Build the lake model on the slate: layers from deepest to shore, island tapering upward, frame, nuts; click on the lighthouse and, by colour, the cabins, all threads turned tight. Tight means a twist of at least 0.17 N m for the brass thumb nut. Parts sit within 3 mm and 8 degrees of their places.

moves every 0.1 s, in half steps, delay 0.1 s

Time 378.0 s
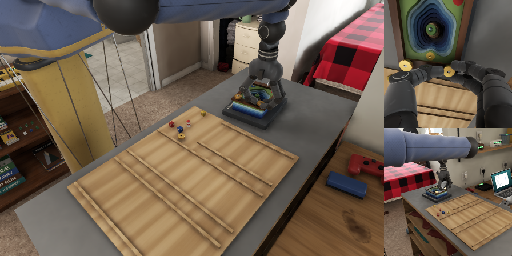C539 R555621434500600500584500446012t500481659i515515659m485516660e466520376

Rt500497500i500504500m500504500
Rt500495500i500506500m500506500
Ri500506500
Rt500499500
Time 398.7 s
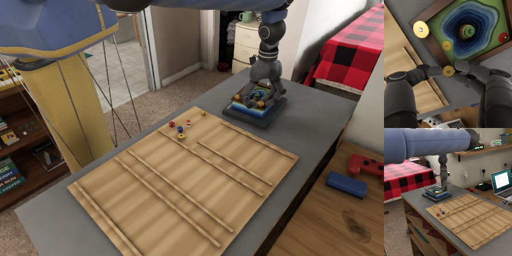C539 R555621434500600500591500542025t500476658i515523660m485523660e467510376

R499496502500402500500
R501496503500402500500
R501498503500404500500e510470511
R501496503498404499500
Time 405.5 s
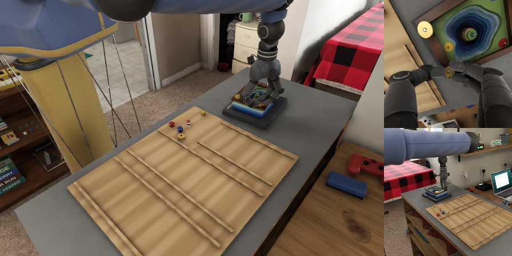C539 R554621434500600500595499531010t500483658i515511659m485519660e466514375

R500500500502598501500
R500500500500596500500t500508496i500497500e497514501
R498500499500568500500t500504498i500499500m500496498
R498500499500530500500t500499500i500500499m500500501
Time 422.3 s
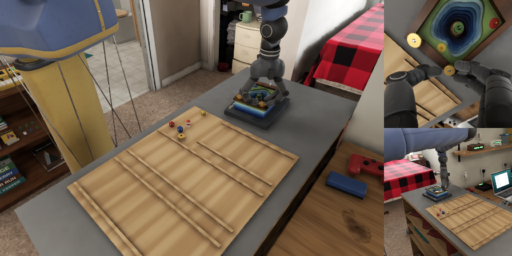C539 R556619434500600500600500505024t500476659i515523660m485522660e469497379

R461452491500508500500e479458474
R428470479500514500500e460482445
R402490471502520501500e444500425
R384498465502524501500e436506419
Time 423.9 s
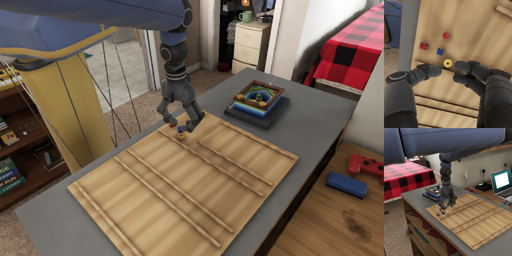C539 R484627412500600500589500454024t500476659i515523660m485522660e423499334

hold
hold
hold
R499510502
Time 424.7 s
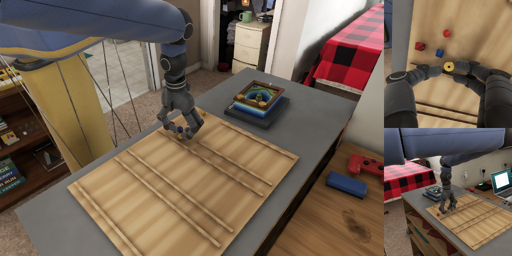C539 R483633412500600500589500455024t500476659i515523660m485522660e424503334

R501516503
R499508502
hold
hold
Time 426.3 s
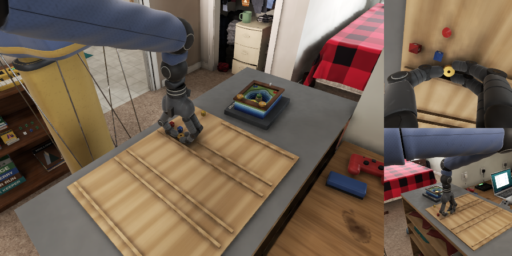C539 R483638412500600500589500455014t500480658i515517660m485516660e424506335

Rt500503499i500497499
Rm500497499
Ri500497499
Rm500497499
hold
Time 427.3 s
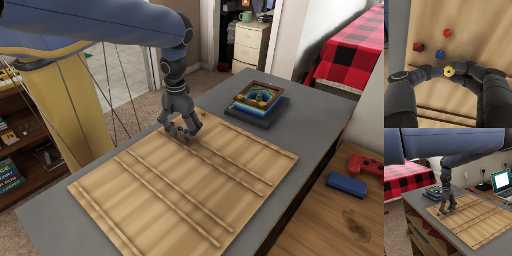C539 R482633412500600500589500455013t500480658i515516660m485516660e424504334

R515410514500474500500i500497499m500497499e504438505
R525416521499454502500t500504499i500496499e516442513
R532440524499442502500m500496498e524458518
R536466526500436500500i500496498e527474520
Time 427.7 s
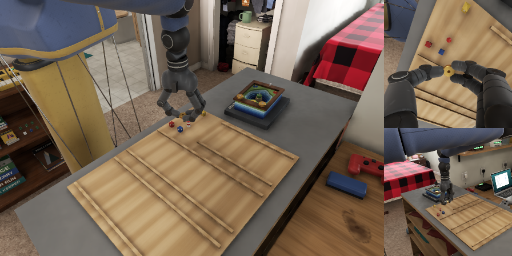C539 R487616415500600500598500478013t500480658i515516660m485515660e425492335

R536486526500432500500t500505498m500495498e532484524
R536494526500434500500e532486524
R535496527500434500500
R534496525498432499500
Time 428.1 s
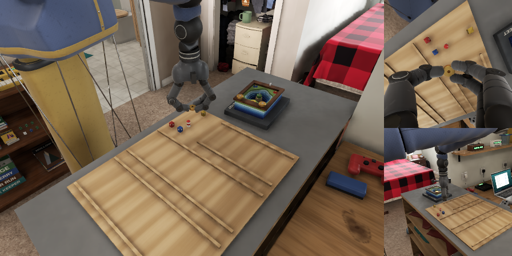C539 R495613420500600501596500529012t500481658i515516660m485515660e432486341

R534498525498432499500
R535498527498434499500e535490530
R535496527500434500500e530484527
R536496529501432498500e531486530
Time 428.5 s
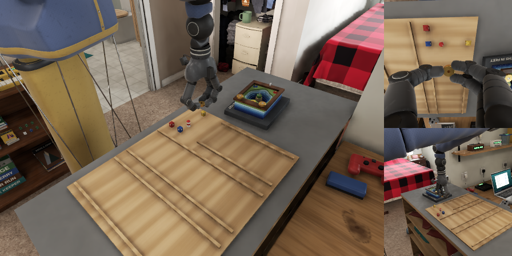C539 R503613425500600500569500572012t500481658i515516660m485515660e440484347

R536498526499434497500
R534498525498434499500
R533498526500432500500
R535496527500434500500e530486534
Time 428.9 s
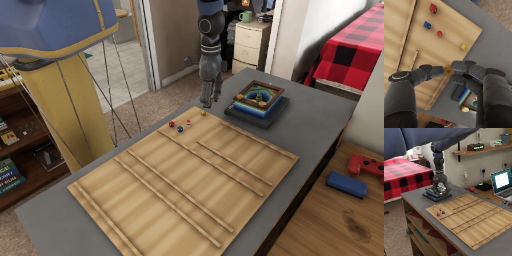C539 R511613430500600500524500597012t500481658i515516660m485515660e448481355

R535496527499434497500e529480536
R536496526499434497500e527482535
R534496525498434499500
R533496526500434500500
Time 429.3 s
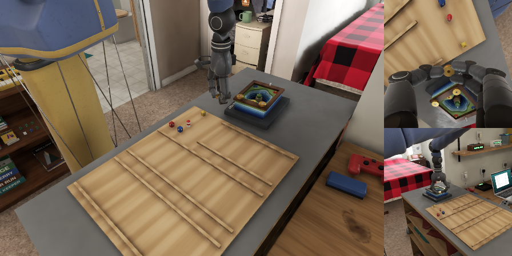C539 R520613436500600500468500595012t500481658i515516660m485515660e456475365

R533498526500432500500
R536498526499434497500e527482542
R536496526499434497500
R534496525498432499500
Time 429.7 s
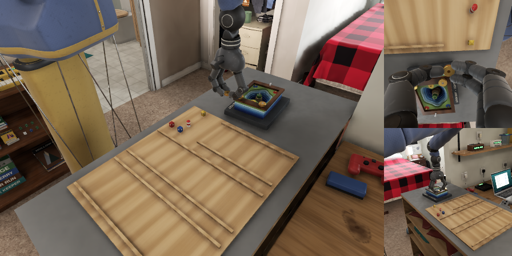C539 R527613440500600500430500571012t500481658i515516660m485515660e461473372

R535496527500432500500
R536496526498434499500
R535496527499432497500e526482551
R532498528501432498500e525482553
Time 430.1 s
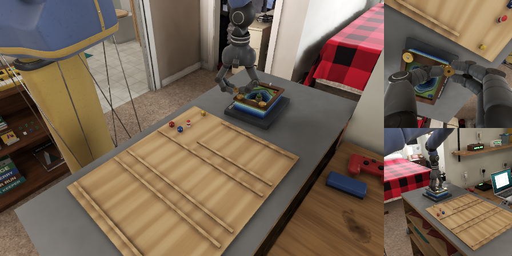C539 R536613446500600500402500520012t500481658i515516660m485515660e468467385

R535496527500434500500
R536496526498434499500e522506539
R536496526499434497500e520518528
R532500524501434498500
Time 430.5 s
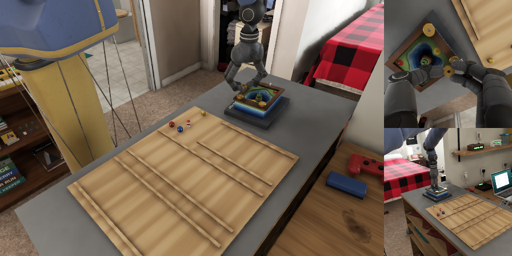C539 R543613451500600500403500476012t500481658i515516660m485515660e471465392

R534498525500432500500e521510538
R535496527498434499500e520516535
R535496527499434497500e519512536
R534496525499434497500e520520532
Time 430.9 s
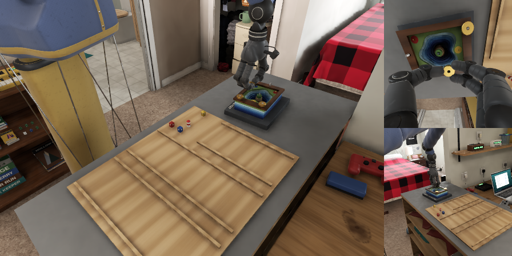C539 R551613456500600500427500431012t500481658i515516660m485515660e476467400

R532498524498434499500e519516536
R533498526498432499500e520518539
R535498527498432499500e519518541
R536498526500434500500e518514543
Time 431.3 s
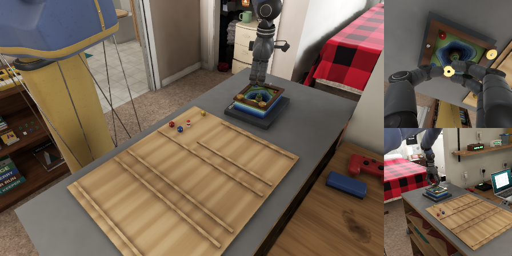C539 R559613461500600500471500404012t500481658i515516660m485515660e479469408

R535496527501434498500e518520538
R533498526499434497500e517528533
R534502525498434499500e516530537
R532502524498438499500e517520547
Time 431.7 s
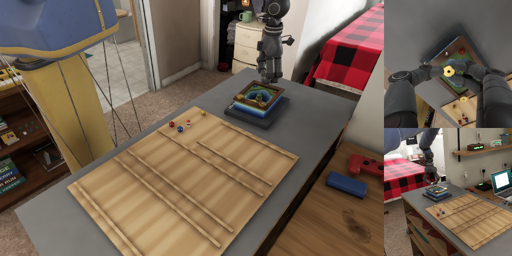C539 R568613467500600500527500404012t500481658i515516660m485515660e484473418

R518502517500462500500e510508533
R504498508500486500500
hold
hold
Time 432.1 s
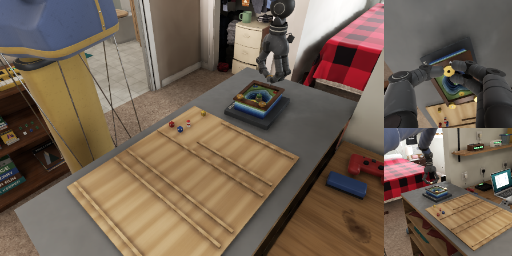C539 R570614469500600500544500410012t500481658i515516660m485515660e485473422

hold
hold
R504506505500492500500
R506514509500484500500
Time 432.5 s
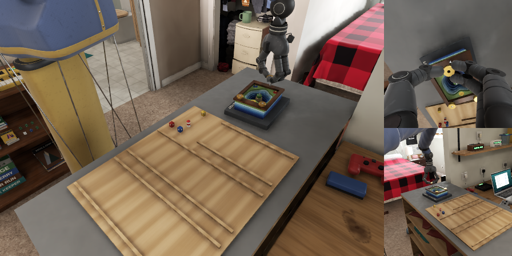C539 R571614469500600500545500411012t500481658i515516660m485515660e485473422

R504510508498488499500
hold
hold
hold
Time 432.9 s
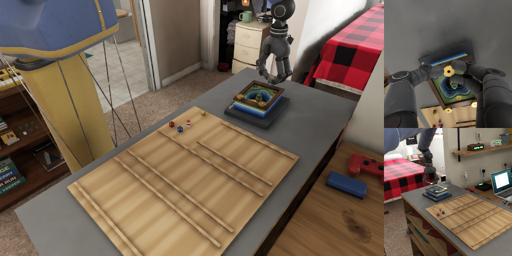C539 R572616470500600499551500414012t500481658i515516660m485515660e485474424

hold
hold
R498502499
R499506497
R499506497
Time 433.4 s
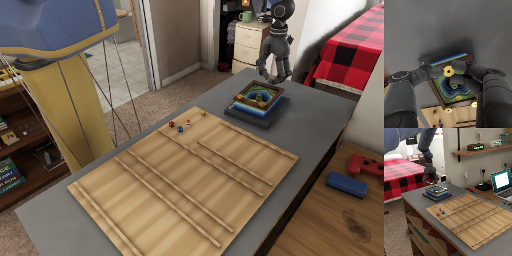C539 R572616469500600500551500414012t500481658i515516660m485515660e485474424

R498504499
R498504499
R499504502
R499504502
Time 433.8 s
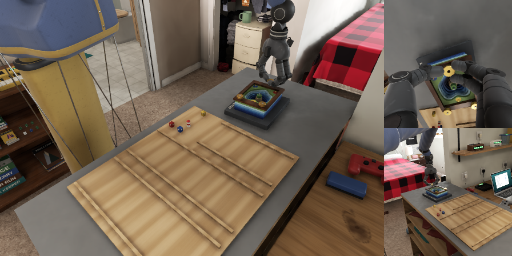C539 R572618469500600500551500414012t500481658i515516660m485515660e486476424

R499506502
R499508502
R498508503
hold
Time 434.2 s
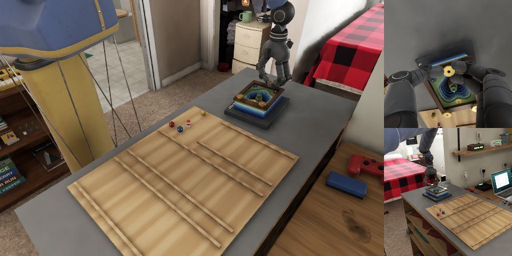C539 R572620469500600500551500414012t500481658i515515659m485515660e486477424

R496500502
R496496502
hold
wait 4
R499496502500546500500t500506497i500494497m500493496
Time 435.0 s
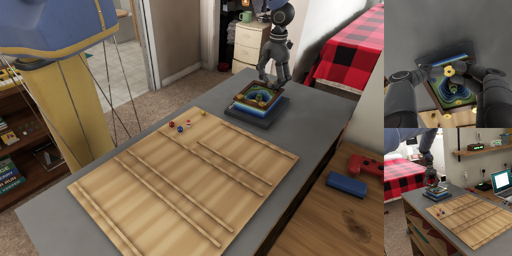C539 R572620469500600500551500414012t500481658i515516660m485515660e486477424

R501498503502592501500t500507497i500493497m500492496
R501498503503606499500t500508497i500492497
R499498502500608500500
R500498500500606500500i500493497
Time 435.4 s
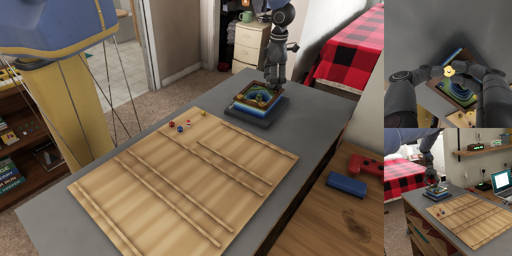C539 R572620469500600501489501401011t500481659i515515660m485514660e486487418

R500498500500606500500t500508496
R500498500499604502500
R500498500499604502500
R498498499500604500500
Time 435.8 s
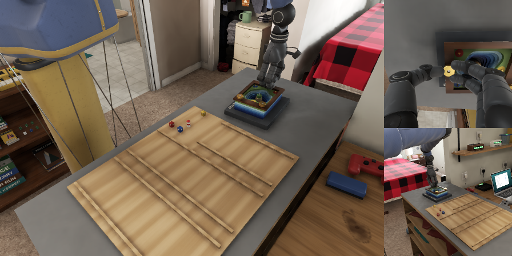C539 R573620469500600500427500432011t500481659i515515660m485514660e486495415

R498498499500604500500
R497498498500604500500
R497498498500600500500
R497498498500598500500e502532501
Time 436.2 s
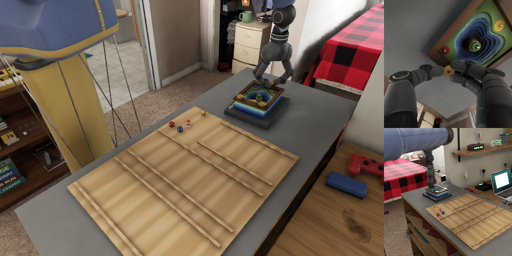C539 R573620469500600500400500505011t500481659i515515660m485514660e485504412

R497498498500598500500
R497498498502600501500
R497500498502598501500
R495498497500598500500
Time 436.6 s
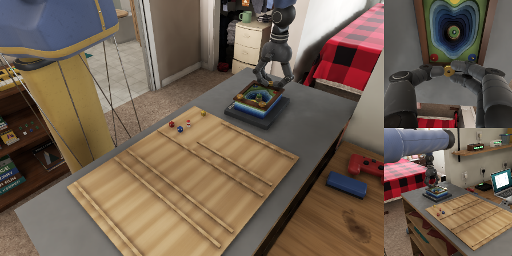C539 R573620468500600500438500579011t500481659i515515660m485515660e484512410

R494500498500598500500
R494500498500598500500
R494498498500596500500e501522506
R496498499500594500500e499510504
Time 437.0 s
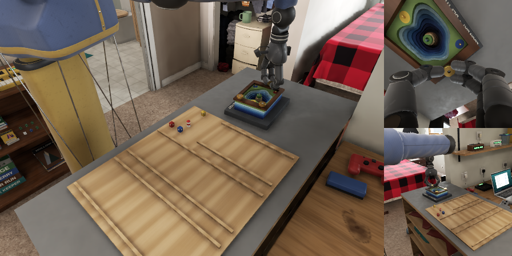C539 R573620468500600500508500600011t500482658i515515660m485515660e483518409

R494500501500594500500e501506506
R494498501502594501500e503506507
R494498501502594501500e503506507
R494500501500594500500e499500502
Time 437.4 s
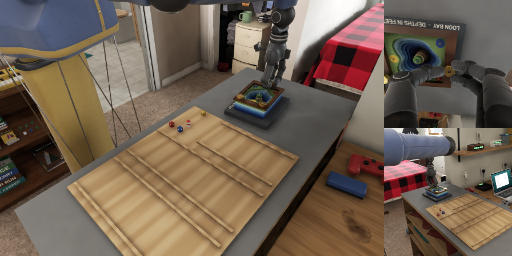C539 R572620468500600500566500575011t500482658i515515660m485515660e483519409

R496498502500594500500e503502507
R496498502500594500500e501504506
R496500502500596500500e501504506
R497498501500594500500e501502506
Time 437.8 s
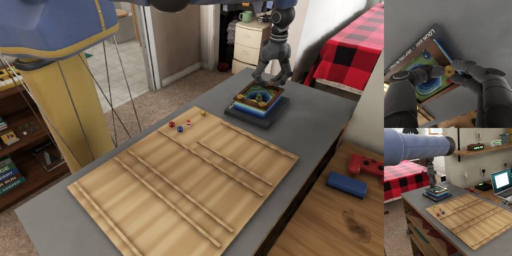C539 R572621469500600500599500513011t500482658i515515660m485515660e483519410

R497498501500580500500t500504498i500496498m500495498e501502506
R497500501500544500500t500501500i500499500m500499500
Rt500499500i500501500m500501500
Rt500498500i500502500m500503500
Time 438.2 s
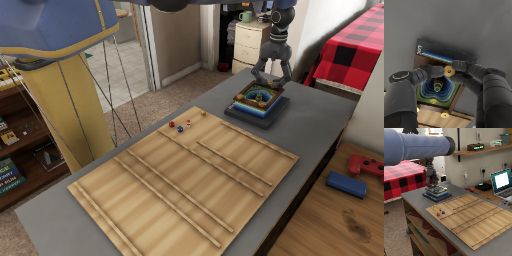C539 R572621469500600500591500459012t500481659i515516660m485515660e483519410

Rt500497500i500503500m500504500
Rt500495500i500506500m500506500
Ri500506500
Rt500498500i500505500
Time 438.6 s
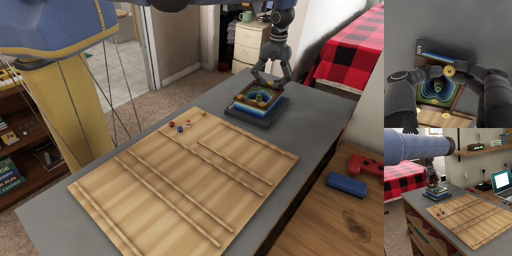C539 R572621469500600500591500459020t500478659i515520660m485520660e483519410

Ri500501500
hold
hold
Ri500499500
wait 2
R499496504e503494509
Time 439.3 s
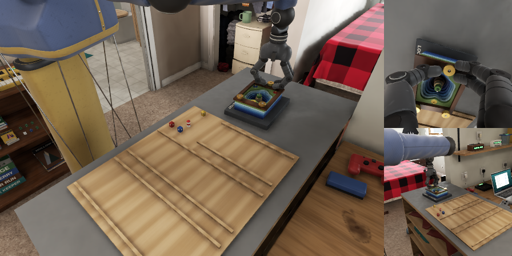C539 R572621468500600500591500459025t500476659i515523660m485522660e483519410

R500496507500494500500e507486514
R501498506500460500500e506482513
R501498503500422500500
R497498501498406499500
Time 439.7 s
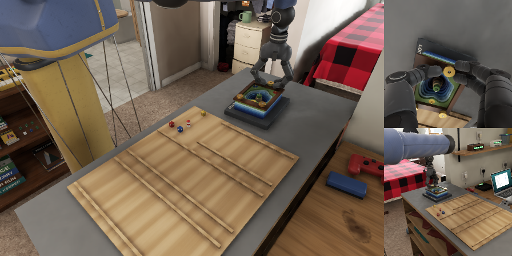C539 R572621469500600500598501479025t500476659i515523660m485522660e484514411

R499496502499402497500
R500496500500402500500e505472511
R500496500500398500500
R501496503500400500500
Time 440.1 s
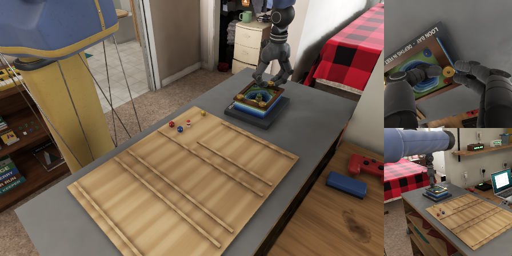C539 R572621469500600500590500543025t500476659i515523660m485522660e484510411

R499498502500400500500e507470514
R499498502500400500500
R501496503500400500500
R501494503498400499500
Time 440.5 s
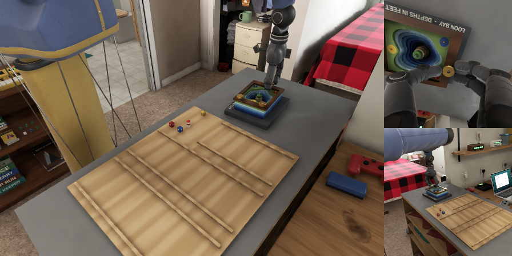C539 R572621468500600500535500594025t500476659i515523660m485522660e485502412

R501496503498400499500e506464520
R501496503500398500500
R501498503500396500500
R499498504500396500500e505464529
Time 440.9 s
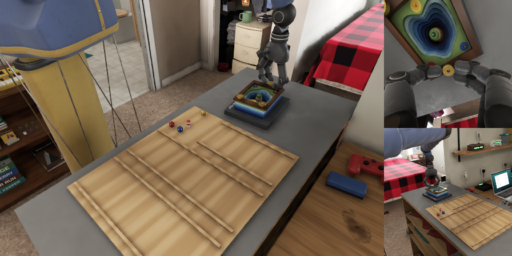C539 R573620468500600500459500591025t500476659i515523660m485522660e486494416

R499496504500394500500
R499496504499392497500
R499496504499390497500
R499496504500392500500e503460540
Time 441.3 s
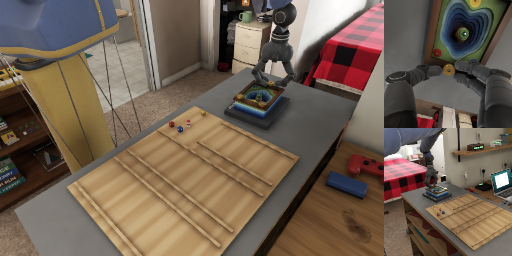C539 R573621469500600500405500532025t500476659i515523660m485522660e486484421

R499496504500390500500
R498496506498388499500
R497498505501392498500
R497496505501392498500
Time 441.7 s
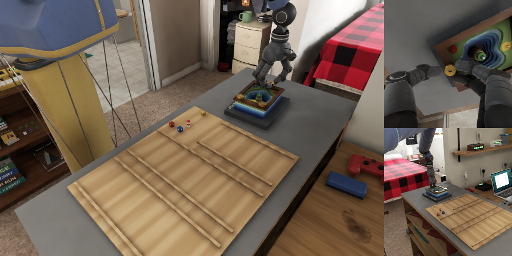C539 R573621469500600500413499451025t500476659i515523660m485522660e487474430

R496496502500394500500
R496498502498400499500
R498496503499404497500e502494523
R496496502500406500500e502508501
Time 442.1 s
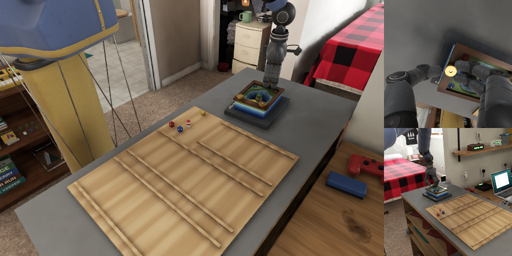C539 R573621469500600500475500403025t500476659i515523660m485522660e486466439

R497498501500406500500e502512497
R498498499500404500500e503510499
R497498501500408500500t500503500i500497500e502508501
R497496501500438500500t500505500i500495500e503510499
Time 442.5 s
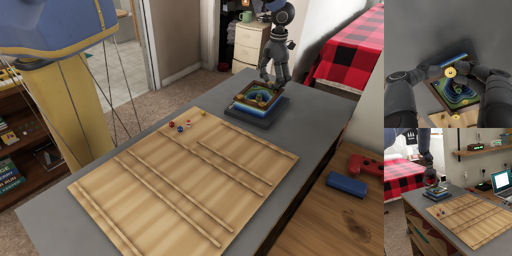C539 R573621469500600500546500411025t500476659i515523660m485523660e486465439

R496496502500476500500i500495500
Rt500504500i500495500
R499498502t500503500i500495500
Rt500503500i500495500
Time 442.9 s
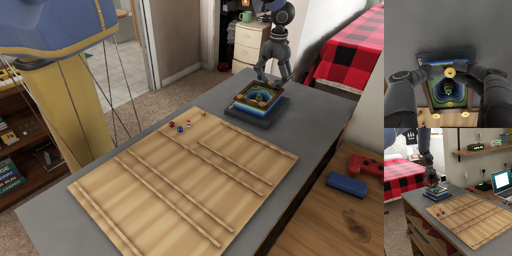C539 R572620469500600500569500428017t500481659i515517660m485523660e486465438

Rt500498500i500495500
Ri500494500
Ri500494499
Rt500501499i500499499
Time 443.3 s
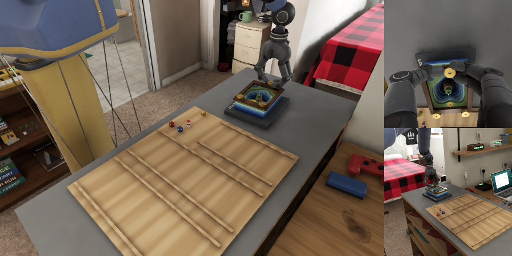C539 R573620469500600500569500427015t500480659i515512661m485523660e486465438

Rt500505498i500497498m500496499
Rt500508496i500495496m500494497
Rt500506497m500495498
Rm500495498
Rt500505498i500495498m500494498
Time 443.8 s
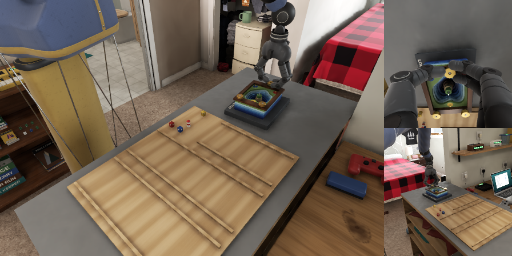C539 R573620470500600500569500427010t500484657i515509659m485522660e486465438

Rt500506497i500495498
hold
R497498501500502500500t500507497i500494498m500492497
R497498501500538500500
R499496502500582500500
R499498502500606500500
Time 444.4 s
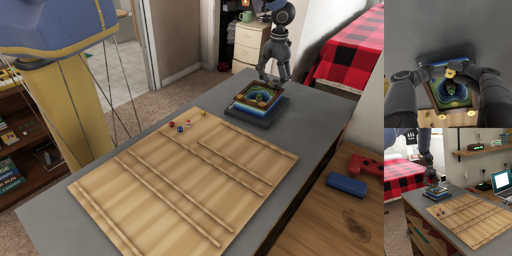C539 R573620470500600500553500415008t500484658i515508660m485522660e486466437

R497498501500610500500
R496498502500612500500i500494497m500490496
R496498502500612500500
R493500503500612500500
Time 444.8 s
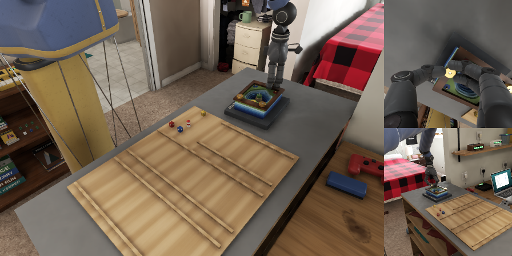C539 R574620469500600500473500404008t500484658i515508660m485522660e486475427

R492500504500612500500
R494500506499612502500
R493500507501612503500
R495500508500608500500
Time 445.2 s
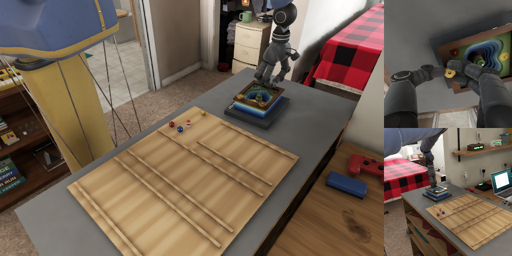C539 R574620468500600500410500456008t500484658i515507659m485521660e486486419

R495500508500608500500t500508496i500496498e501546491
R496500509500606500500
R496500509499606502500
R498500511499604502500
